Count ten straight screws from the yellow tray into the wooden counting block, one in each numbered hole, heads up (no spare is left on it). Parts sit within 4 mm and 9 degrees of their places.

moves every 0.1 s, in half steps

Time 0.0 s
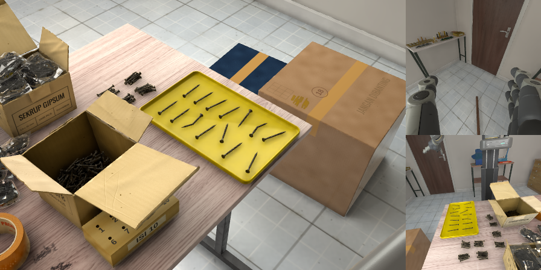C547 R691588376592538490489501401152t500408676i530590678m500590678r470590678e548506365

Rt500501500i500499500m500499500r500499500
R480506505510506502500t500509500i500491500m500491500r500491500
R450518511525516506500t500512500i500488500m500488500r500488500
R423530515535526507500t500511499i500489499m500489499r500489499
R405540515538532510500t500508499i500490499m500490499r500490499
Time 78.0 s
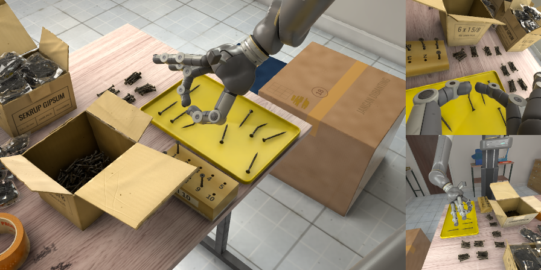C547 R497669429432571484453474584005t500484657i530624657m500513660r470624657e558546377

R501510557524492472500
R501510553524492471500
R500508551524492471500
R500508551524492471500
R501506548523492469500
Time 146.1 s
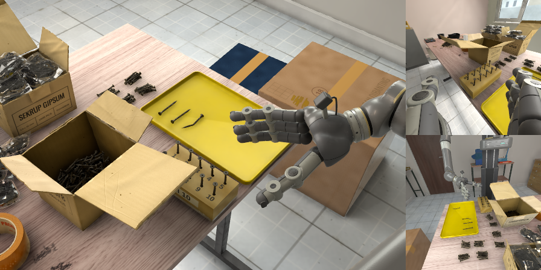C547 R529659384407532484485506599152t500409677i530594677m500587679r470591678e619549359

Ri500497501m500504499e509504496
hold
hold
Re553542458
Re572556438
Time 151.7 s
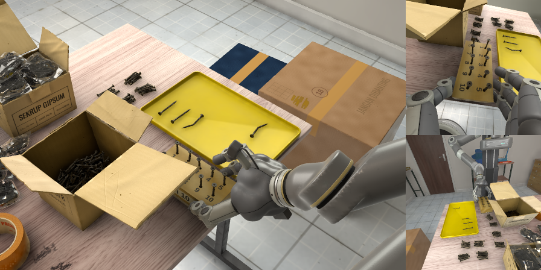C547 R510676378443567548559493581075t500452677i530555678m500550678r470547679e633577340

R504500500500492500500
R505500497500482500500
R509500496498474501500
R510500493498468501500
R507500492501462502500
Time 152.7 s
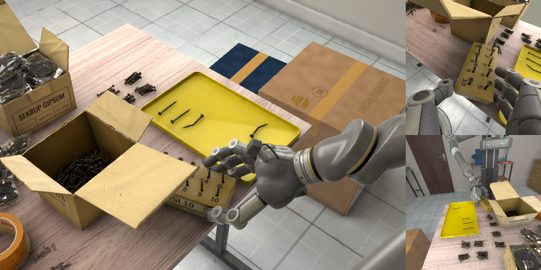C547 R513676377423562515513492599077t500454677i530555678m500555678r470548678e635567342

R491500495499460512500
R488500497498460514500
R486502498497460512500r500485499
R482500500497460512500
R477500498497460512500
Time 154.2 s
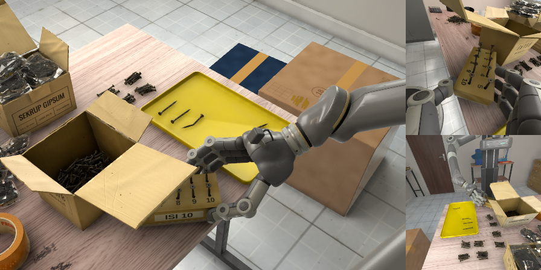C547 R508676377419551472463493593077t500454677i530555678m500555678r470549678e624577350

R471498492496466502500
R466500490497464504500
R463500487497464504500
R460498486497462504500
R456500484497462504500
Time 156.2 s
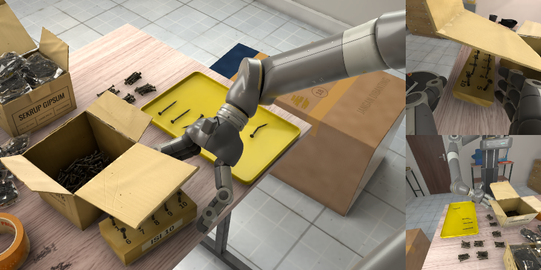C547 R492676372444548432421493561114t500429676i530562678m500565678r470564678e587578369

Rt500503500m500496500
Rr500499500
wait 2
R510498506
R520496514
R529494524
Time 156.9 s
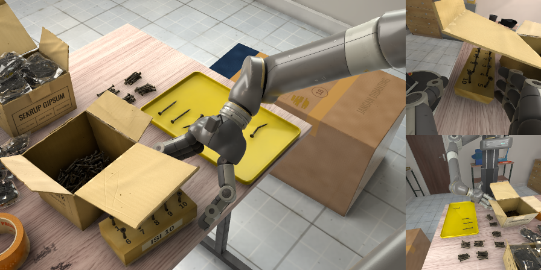C547 R494675374444548433421493561108t500432676i530562678m500563678r470563678e588578369

R536490529
R548480534504500498500e521482501
R558470536506500495500e533468499
R562458536510500493500
R562448532513500489500
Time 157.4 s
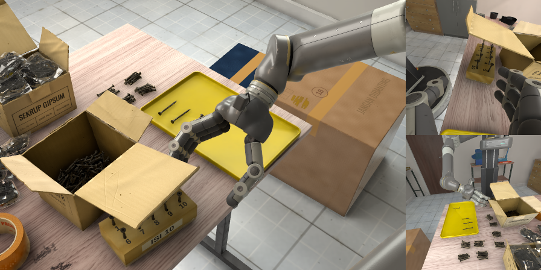C547 R508669383445553435421493561108t500432676i530562678m500563678r470563678e595570369

R558438527516500488500
R551434522516502488500
R538442515513502489500
R524456508509500491500
R511476504506498495500
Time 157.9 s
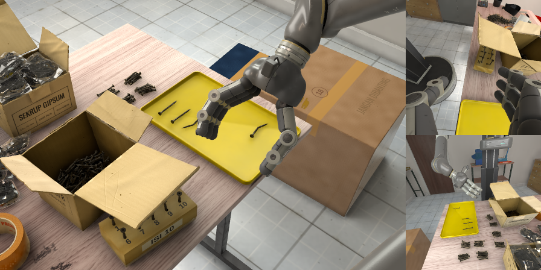C547 R521654389451567444421493561108t500432676i530562678m500563678r470563678e606548367

hold
hold
hold
hold
hold
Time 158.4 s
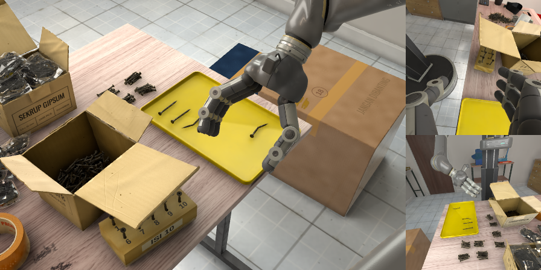C547 R521653389452568445421493560108t500432676i530562678m500563678r470563678e606546367

hold
hold
hold
hold
hold
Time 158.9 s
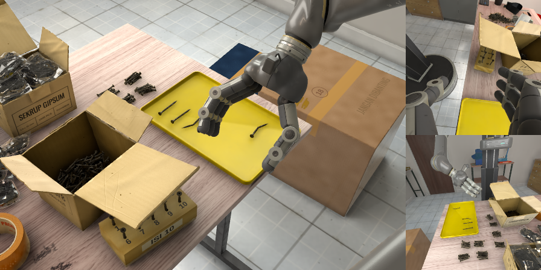C547 R521653389452568444421493560108t500432676i530562678m500563678r470563678e606546367

done
